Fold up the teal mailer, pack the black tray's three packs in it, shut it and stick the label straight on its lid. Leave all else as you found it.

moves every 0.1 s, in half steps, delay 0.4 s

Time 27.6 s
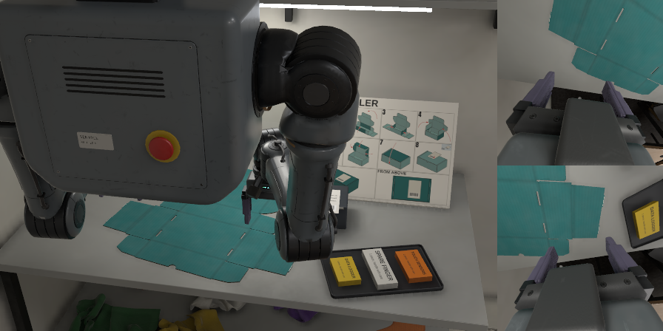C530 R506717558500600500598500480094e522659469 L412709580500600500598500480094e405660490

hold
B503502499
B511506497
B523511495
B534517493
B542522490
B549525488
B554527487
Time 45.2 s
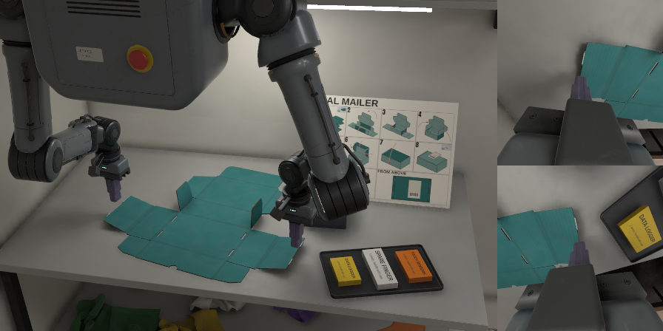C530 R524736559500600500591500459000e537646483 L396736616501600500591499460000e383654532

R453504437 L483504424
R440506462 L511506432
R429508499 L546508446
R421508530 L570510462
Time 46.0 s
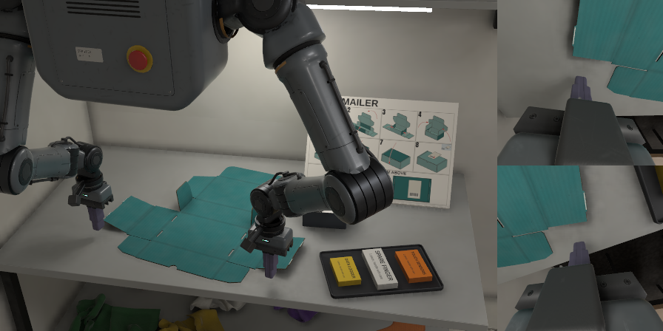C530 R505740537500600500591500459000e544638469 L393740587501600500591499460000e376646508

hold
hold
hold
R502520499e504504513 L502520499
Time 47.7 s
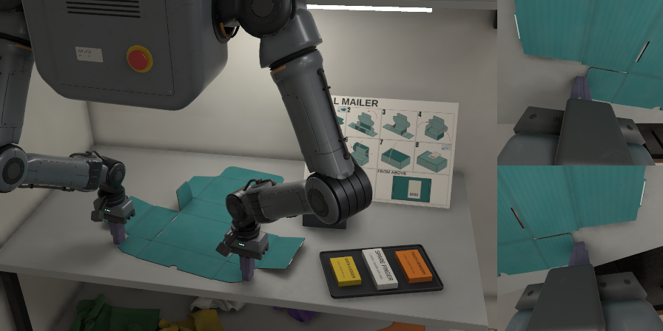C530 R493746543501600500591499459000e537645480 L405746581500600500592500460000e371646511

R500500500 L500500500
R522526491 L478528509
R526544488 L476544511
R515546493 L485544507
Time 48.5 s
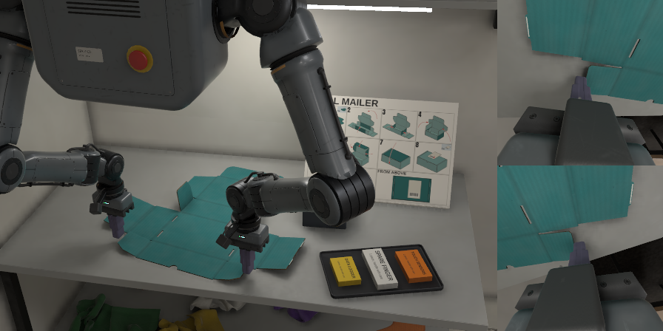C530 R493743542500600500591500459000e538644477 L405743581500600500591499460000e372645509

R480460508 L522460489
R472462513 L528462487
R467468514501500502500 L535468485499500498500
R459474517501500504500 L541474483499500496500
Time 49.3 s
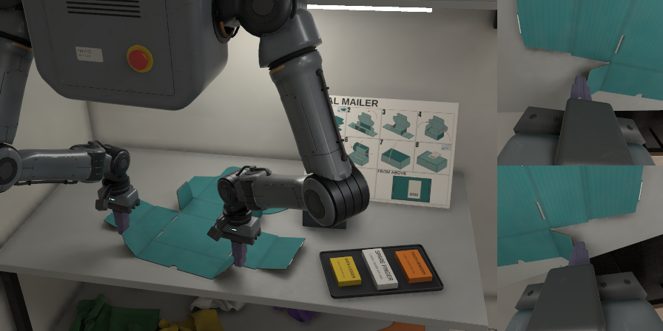C530 R487737545500600500591500459000e535645478 L411737579500600500591500459000e370644508

R450524522507500517500 L550524478493500485500
R457534517507500517500 L544534480493500485500
R467544514505500511500 L535544485495500489500
R476546510502500506500 L524546490498500494500
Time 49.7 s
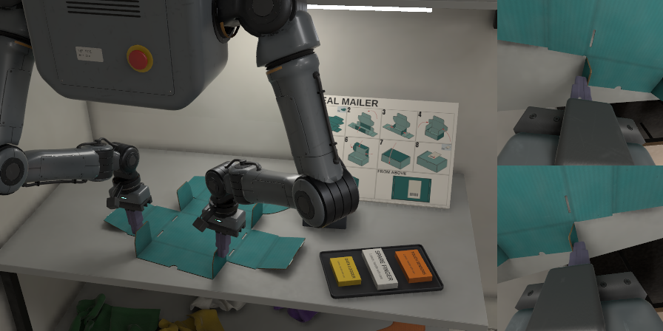C530 R476734550492600504591509460000e531648481 L422734574509600497591491460000e376643504

R487530506 L511530495
R498506501 L499504498
R511476495499500498500 L489476504501500502500
R524454490498500494500 L478456509501500504500
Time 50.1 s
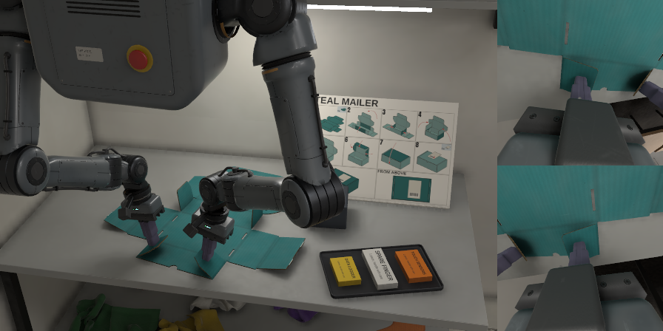C530 R466741554482598508590520460000e525650484 L432741570519598492590480461000e386644503

R537452484495500489500 L465452515505500509500
R548460479493500485500 L454460520507500515500
R555476475493500483500 L443476526507500517500
R554484477493500485500 L443484526507500517530
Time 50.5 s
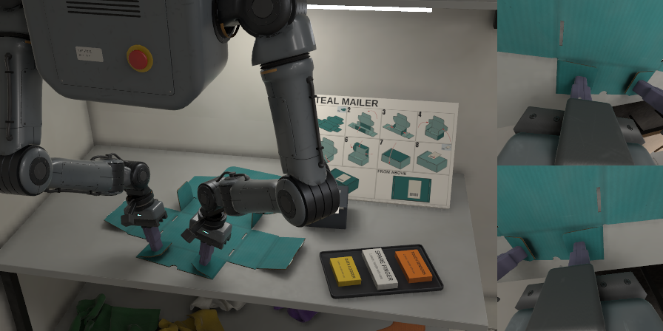C530 R466743555481598508589520460000e524650485 L432743569519598492590480461000e386645504

R521468502 L469470514512500507500
R483450532501500504500 L493454504520500496500
R451464559506500513500 L506466498527498492500
R434494579508500519500e434526537 L510486497534498488500
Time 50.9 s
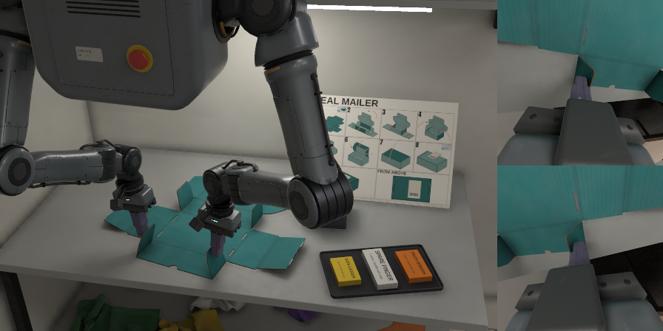C530 R476734550491600504591510460000e530647480 L423734574509599497591490460000e377643503

R436516591509500522500 L510498497536500487500
R440528590511500524500 L509500495536500487500
R445536588512500526500 L511500495536500487500
R448540589512500526500 L511500495536498487500
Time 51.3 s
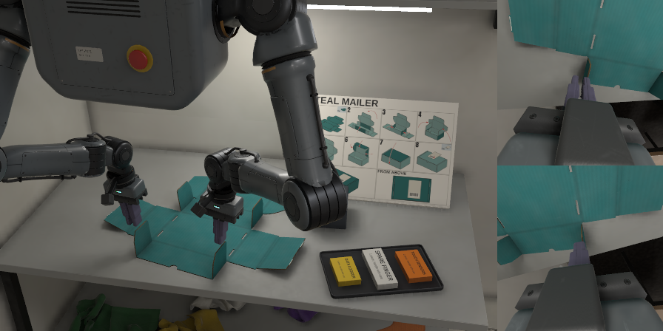C530 R474727556490599504591511460000e525648479 L419727575509599511591496460016e363639503

R446540590512500526500 L511500496536498487500
R450536582511500524500 L509500495534500488500
R470522551507500517500 L505500494520500492500
L502500499508500498500
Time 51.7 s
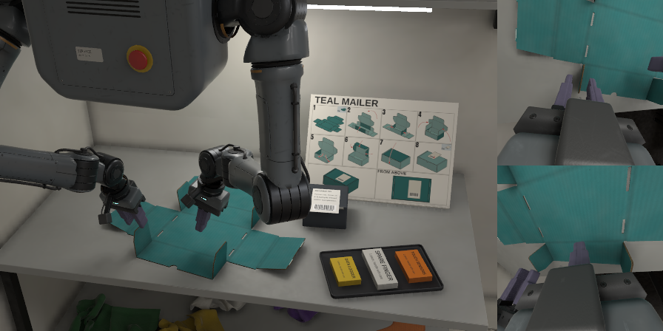C530 R460732576472595512587530461000e511653491 L421727574519591536591498459030e354633500

L504500499
hold
hold
hold
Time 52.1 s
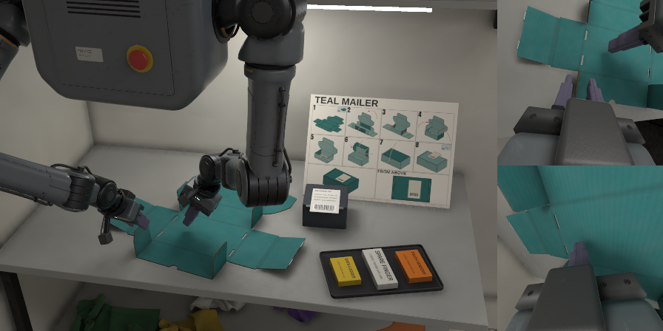C530 R450739592457588518581547464000e503655506 L423726574525579556591499460030e354630497

R502528501 L501528502
R502550501 L501556502
R503540503 L503566503
R500522500 L502560499500500500470
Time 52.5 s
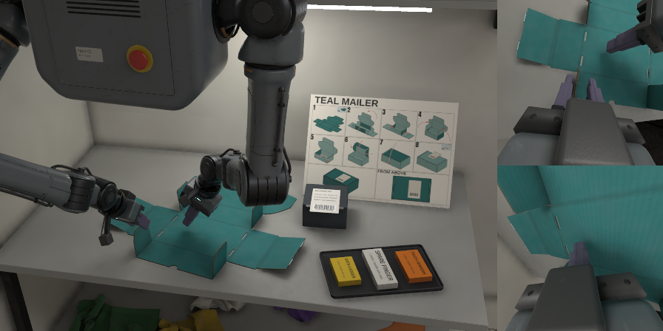C530 R450739592456588519580547464000e503655506 L423726574525578556591500459030e354630497

R502518499 L500536500
R502516499499502498500 L498512501
hold
hold
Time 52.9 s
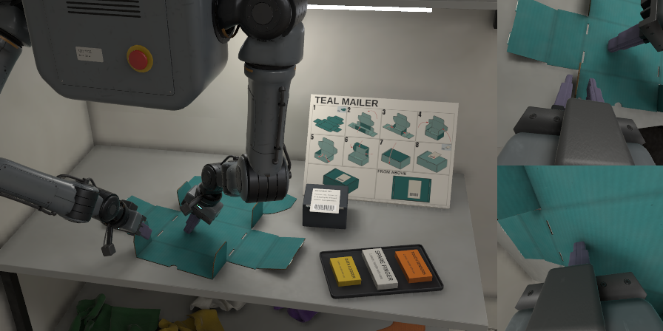C530 R451746592456588519580548464000e503655510 L424736574526578557591500459030e358634500

hold
hold
hold
hold
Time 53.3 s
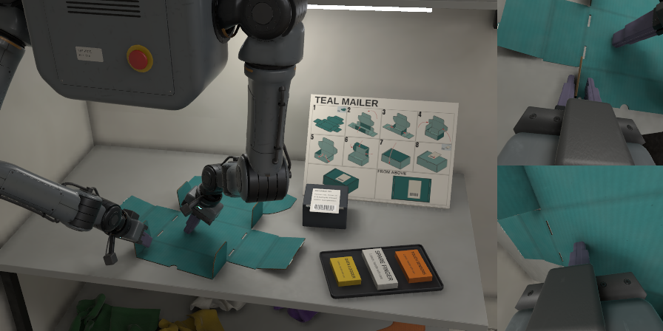C530 R451746592456588519580548464000e503655510 L424741574526578556591500459016e360636501

Le488502514
Le477504526
Le475506528
L503496503489500504500
L504490507474500510500
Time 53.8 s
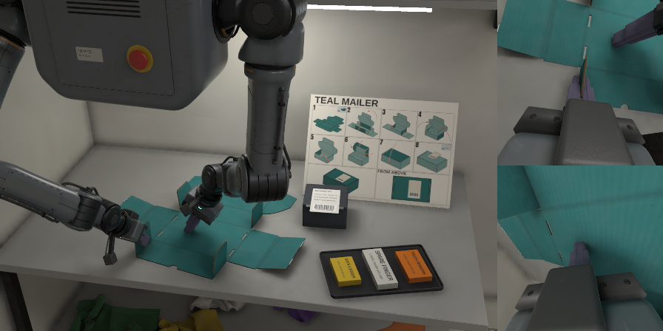C530 R451746592456588519580548464000e503655510 L424741574525579557591500459007e360636501

L505488509467500514500
L505488509467500514500
L505490511465500515500
L505490511465500515500
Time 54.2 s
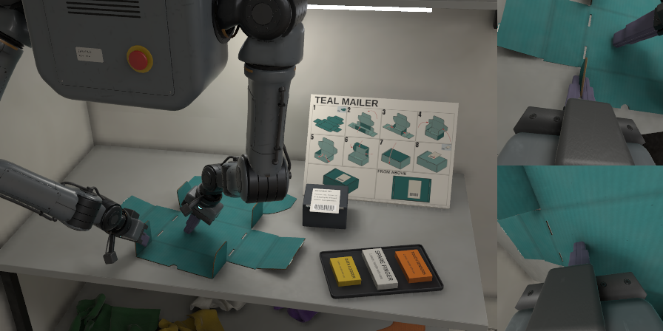C530 R451746592456588519580548464000e503655510 L424741574524581554591500459007e356637506

L506490513467500514500
L506492513465500515500
L507492515465498515500
L507494515467498514500
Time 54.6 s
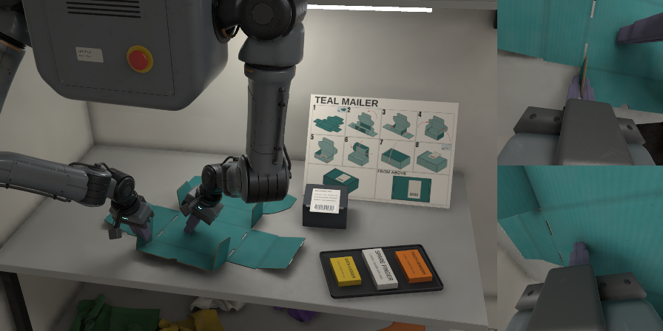C530 R451746592456588519580548464000e503655509 L424738576513594530591500459007e358641510

L507496517467498514500
L507496517465500515500
L509498516467500514500
L507500517467498514500
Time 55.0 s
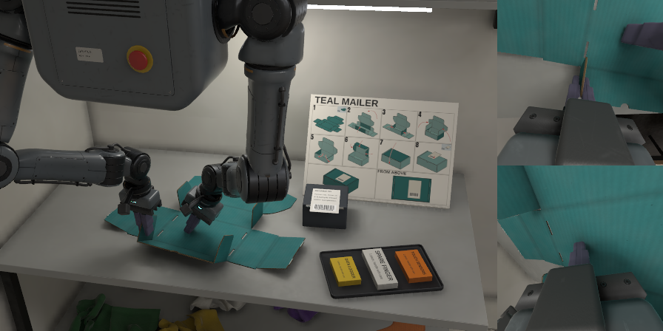C530 R451746593456588520580548464000e503655509 L425737578502600503591500459007e368647515

L507502517467498514500
L509502514469500514528
L505502511480500508500
L504502505
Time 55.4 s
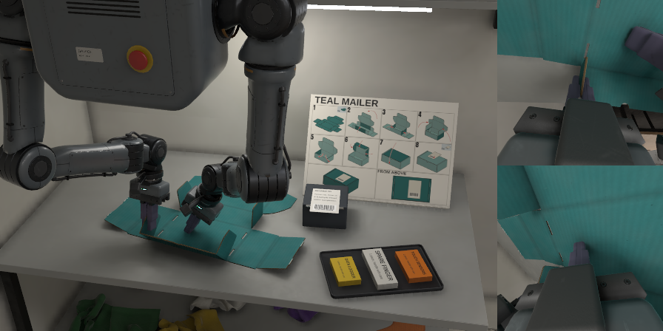C530 R451746593456588520580548464000e503655509 L427736581490597477591500459007e383652524

hold
hold
hold
L501502502
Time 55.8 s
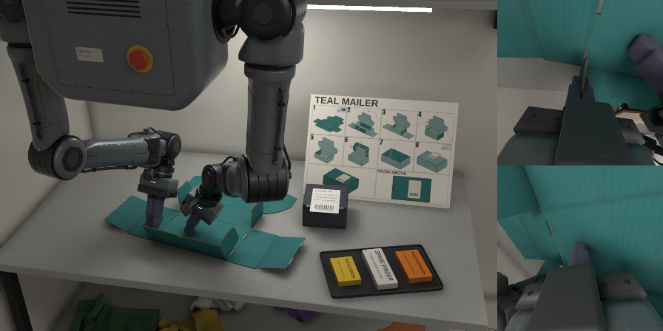C530 R451746593456588519580548464000e503655509 L428736584480587455591500459011e394655537

L512508534504500499500
L531514574510500497500
L541516598513500494500
L541518598513500494500
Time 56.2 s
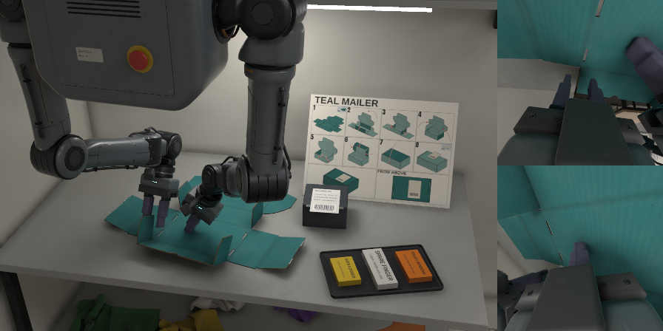C530 R451746593456588519580548464000e503655510 L428736584481587455591499460035e394655537

L541518598513500494500
L543516598513500494500
L542512596511500495500
L543504592506500498466
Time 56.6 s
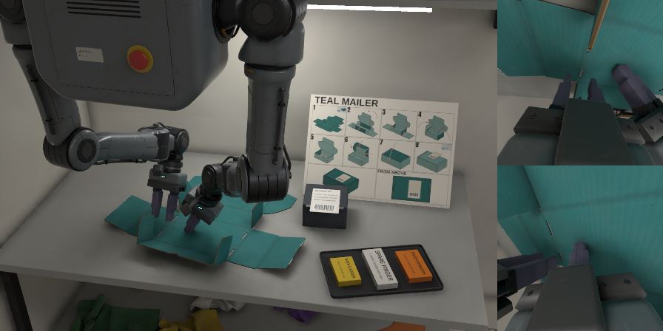C530 R451746593456588519580548464000e503655510 L434739598483590461591500460035e399655548

L531498562
L511498524
hold
hold
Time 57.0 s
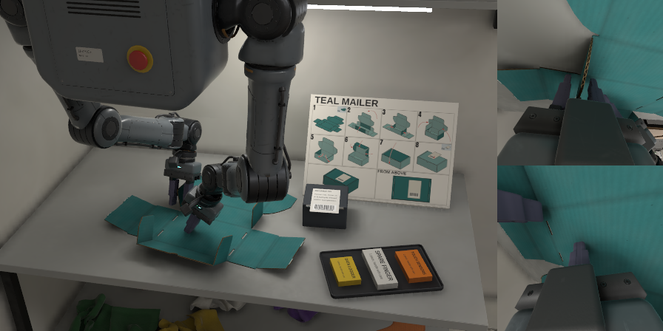C530 R451746593456588519580548464000e503655510 L443743619487594468591499460035e409650567

hold
hold
hold
L499500498
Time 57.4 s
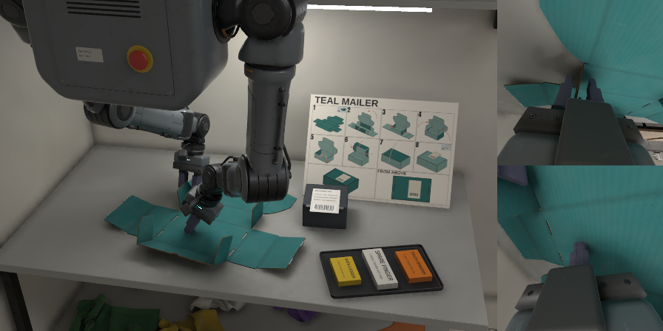C530 R451746593456588519580548464000e503655510 L447742627487594469592500460023e414645577

L494490487
L488476474
L482472462
L480474456
L480480450
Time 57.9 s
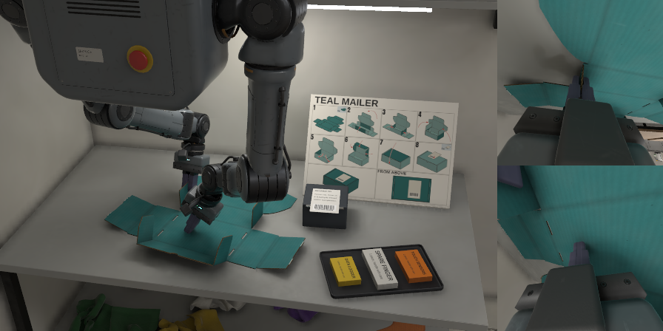C530 R451746593456588519580548464000e503655510 L447742627487594469591500459007e414645577

L480486450
L485494457505502496500
L488502468520502490500
L489504472526500488500
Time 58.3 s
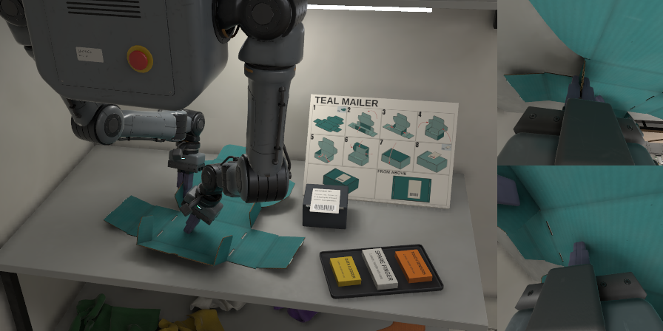C530 R450746593456588519580548464000e503655510 L444738621487595471592500460007e408651565

L492508473528500487500
L492510475528502487500
L493512477528502487500
L494514479528502487500
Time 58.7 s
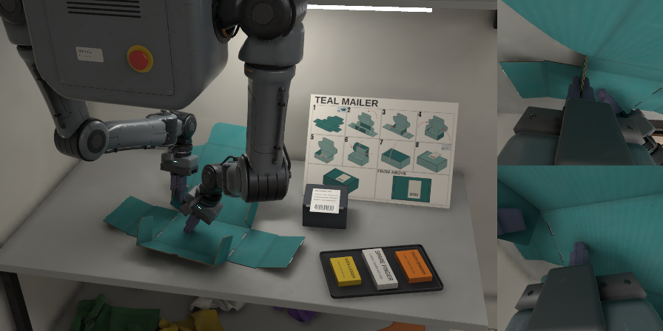C530 R450746593456588519580548465000e503655510 L441736615492598480592500460007e400654553

L494516479529500487500
L494518481529500487500
R503514497499500498510 L495518483528502487500
R513488475503474489500 L495520483528502487500
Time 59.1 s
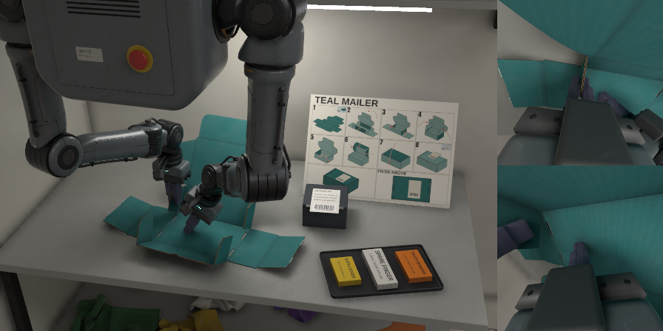C530 R450746593456588519580548465000e503655510 L440736612502600504592500460007e389655539

R526454448508440479500e553502482 L497522484528502487500
R536430433511422474500 L498518488516500491500
R535422437510420472500 L500514492
R539428436508418472500 L500510494498502501500
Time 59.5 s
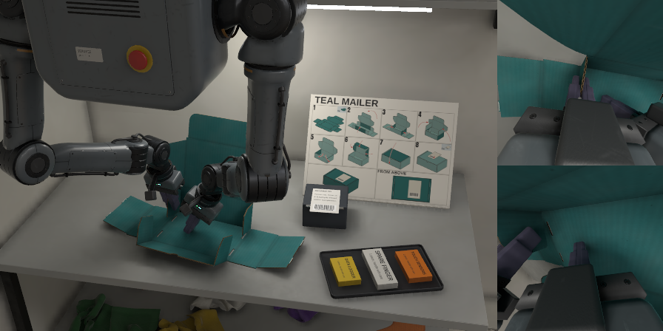C530 R450746593456588519580548465000e503655510 L439738609513595529592500460007e377653530

R545438434508418472500
R559458432508418472500
R568476429508418472500
R575486429508420472500e543490468
